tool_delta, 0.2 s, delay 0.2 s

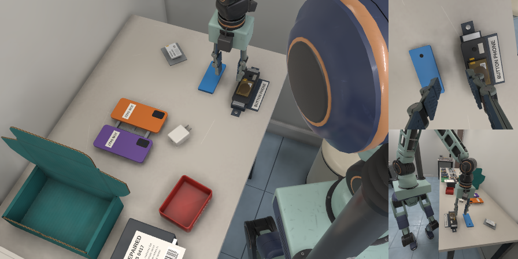R 53 844 702, 0 100 1, 93 1 -38, 48. Base. Camera 917, -4 85 52, 100 5 0

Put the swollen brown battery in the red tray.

R489549509499500500500
